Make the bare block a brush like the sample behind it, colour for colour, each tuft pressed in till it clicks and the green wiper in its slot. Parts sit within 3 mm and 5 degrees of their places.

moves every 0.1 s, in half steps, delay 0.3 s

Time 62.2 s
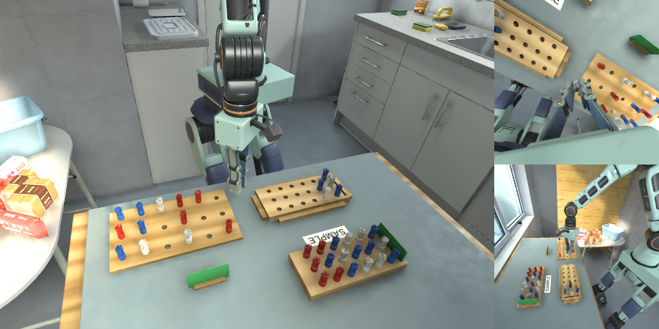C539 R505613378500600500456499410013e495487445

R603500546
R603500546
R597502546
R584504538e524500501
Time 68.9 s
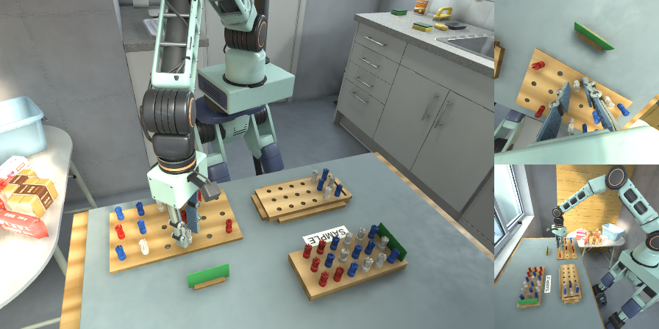C539 R474627351500600500456500410030e479509424

hold
R500500500
hold
hold
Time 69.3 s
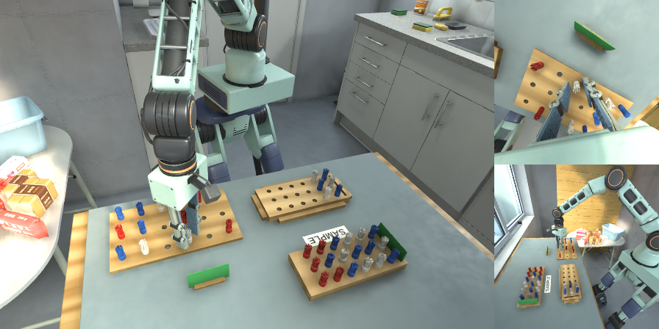C539 R474627351500600500456500410028e479509424

hold
hold
hold
R500470500
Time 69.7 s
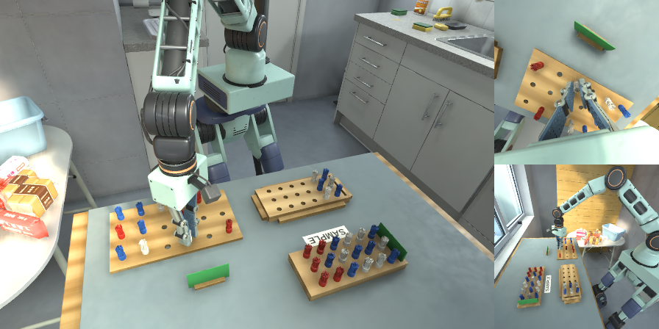C539 R474627351500600500456500410013e479509424

R501444502
R514438512
R533452522
R558468538501500502500
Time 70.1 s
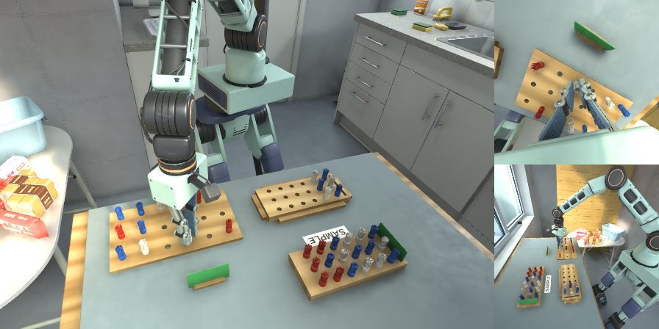C539 R474621351500600500456500410013e479506426

R578484550
R586494557
R586500557
R586500557
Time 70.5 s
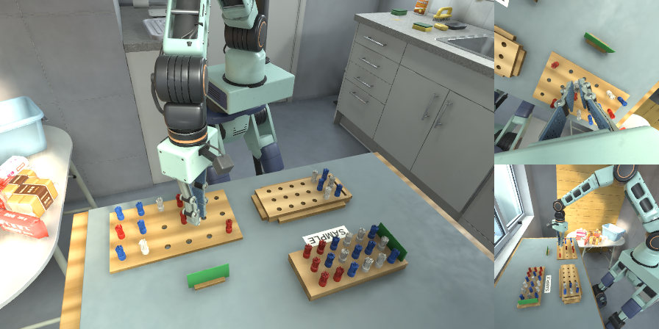C539 R485613358499600500456499410013e486497433

R586500557
R584500558
R586500557
R586500557
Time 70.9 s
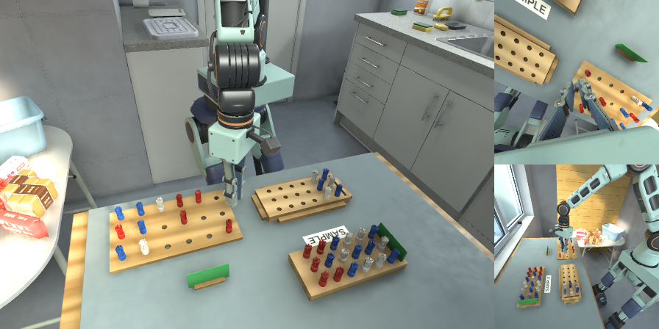C539 R502613369499600500456499410013e494490440

R586500557
R586500557e525488521
R582500555
R570504549
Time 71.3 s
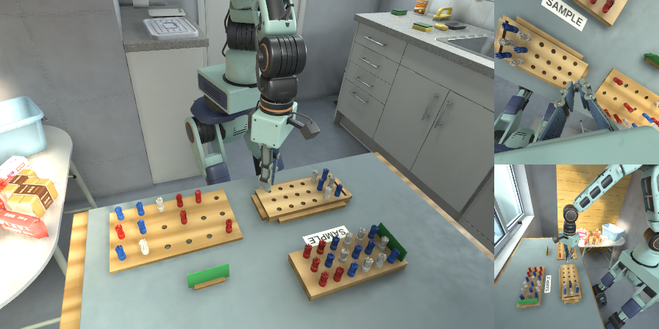C539 R521613382499600500456499410013e502486446

R555508538
R536514523
R521520514
R509526505
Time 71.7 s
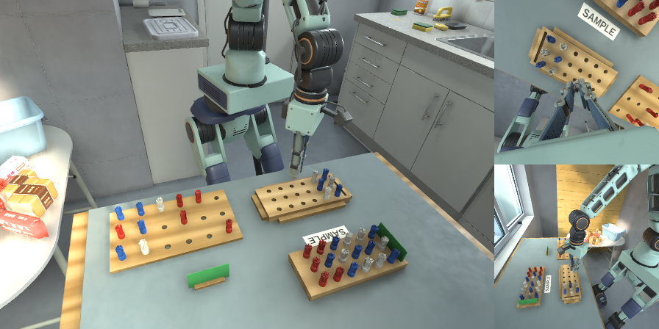C539 R538614393499600500456499410013e508484450

R503530500
R500530500
R499528498
R500524500
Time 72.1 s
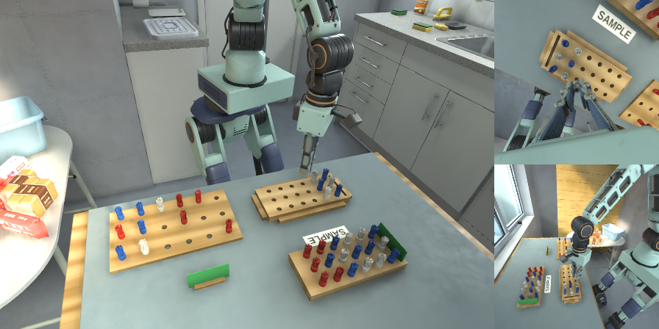C539 R542619395499600500456500410013e510486447

R500516500
R500508500
hold
hold
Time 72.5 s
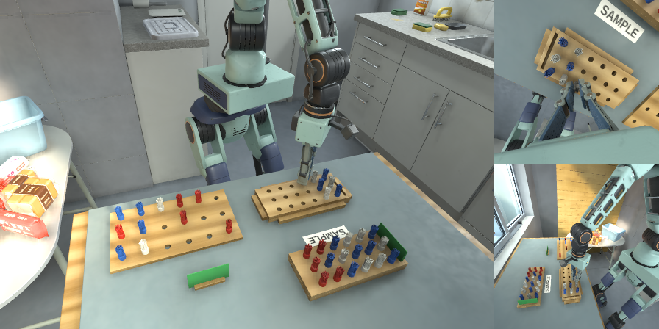C539 R542624395500600500456500410013e510488444

R500518500
R500528500
R500532500
R500532500
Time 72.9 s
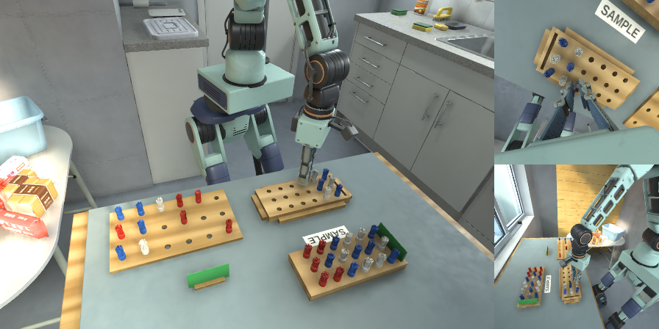C539 R542624395500600500456500410013e511488443

R500520500
R500508500
R500506500
hold
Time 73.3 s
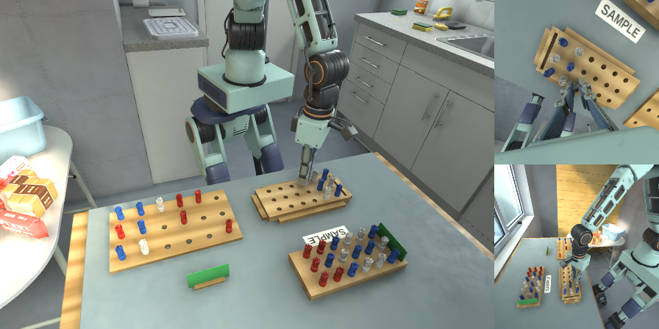C539 R542624395500600500456500410013e511488443

hold
R500506500500500500517
hold
hold
hold
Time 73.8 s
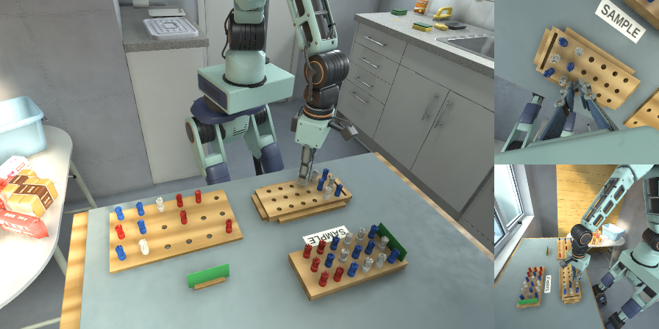C539 R542624395500600500456500410013e510488443

R500498500
hold
R500484500
R500460500
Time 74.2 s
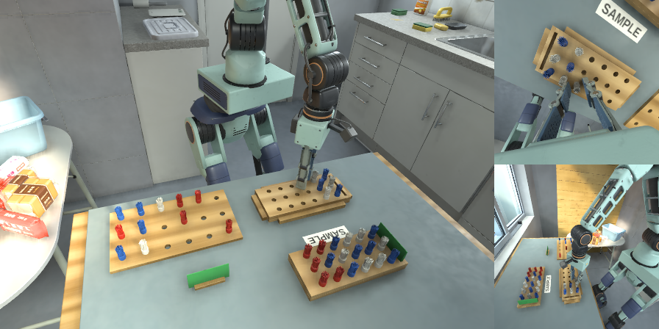C539 R542625395500600500456500410030e511488443

R489448496
R473458488
R450472478
R427486469
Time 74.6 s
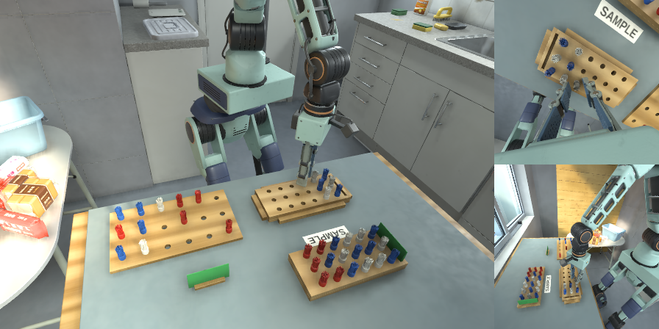C539 R541618395500600500456500410030e509485448

R413494461
R407500459
R405500460
R408500461
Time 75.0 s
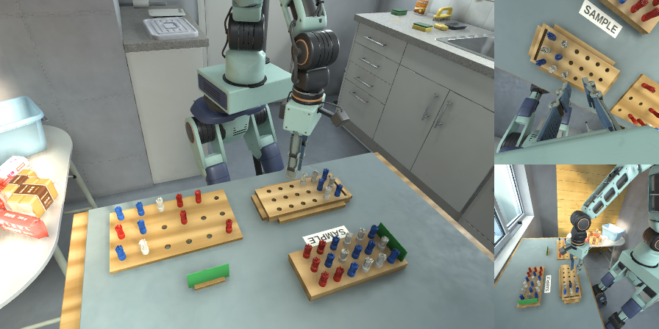C539 R529614390500600500456500410030e503484449

R408500461
R408502461
R408500461
R408500461
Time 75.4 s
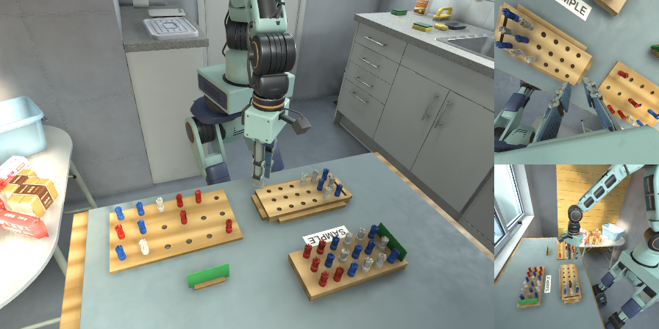C539 R506614380500600500456500410030e495486446

R408500461
R411500461e457524481
R411500461e455526479
R408500461e458528479
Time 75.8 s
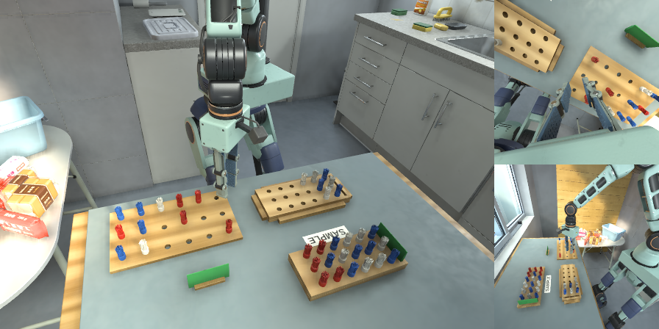C539 R488614373500600500456500410030e486491442

R407500459
R408500461
R416506464
R434516471
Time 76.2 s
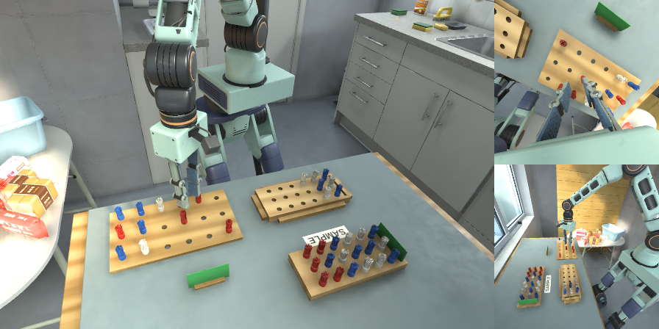C539 R468614365500600500456501410030e476497437

R451522480
R470522488
R485516494
hold
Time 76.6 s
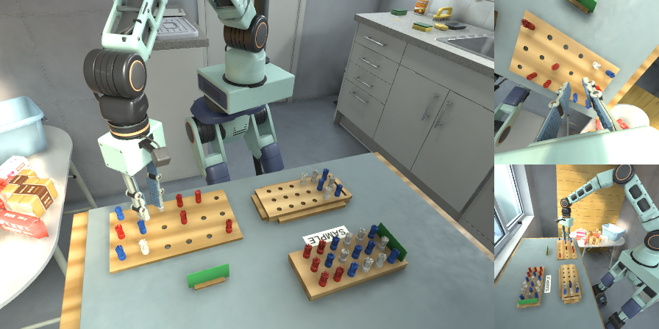C539 R450617357501600501456501410030e469505432

hold
hold
R502522499
R502540499
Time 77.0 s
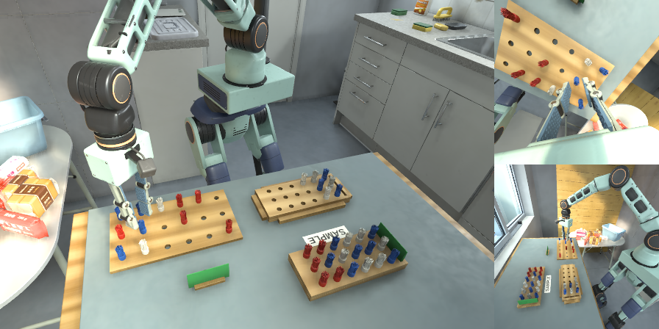C539 R448619356500600500456500410030e468507431

R500540500
R500524500
R501514502
R500506500
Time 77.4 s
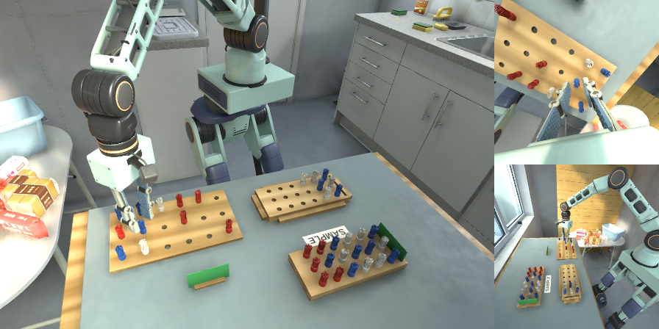C539 R448625356500600500456500410030e467509429

R500502500
R500500500500500500470
hold
hold
